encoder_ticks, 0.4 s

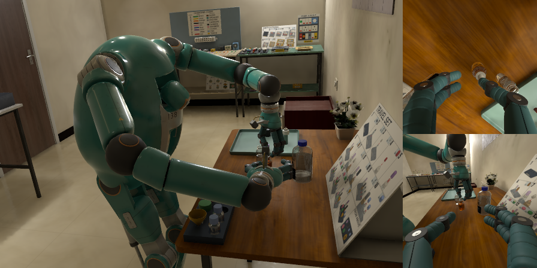R joints 50 58 -53 68 161 -70 -17, 497 -181 150, 1 99 -16, 100 -1 0, 51, tips 0 -34 145, 12 34 147, -12 33 146. L joints 72 34 -60 92 68 -95 25, 462 64 92, 0 1 -100, -73 69 0, 30, tips 0 24 145, 12 -24 146, -12 -23 146. Torso joints 472. Base. Camera 627 -1092 587, -32 88 -34, 95 31 -8
2619,2706,1442,2821,3875,1254,1850,51,0,-34,145,12,34,147,-12,33,146,2869,2432,1370,3098,2826,966,2328,30,0,24,145,12,-24,146,-12,-23,146,472,0,0,2048

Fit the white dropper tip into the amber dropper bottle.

2605,2701,1459,2850,3854,1281,1865,58,0,-38,146,12,37,147,-12,37,147,2871,2438,1374,3112,2829,962,2335,31,0,26,147,12,-23,146,-12,-23,146,472,0,0,2048
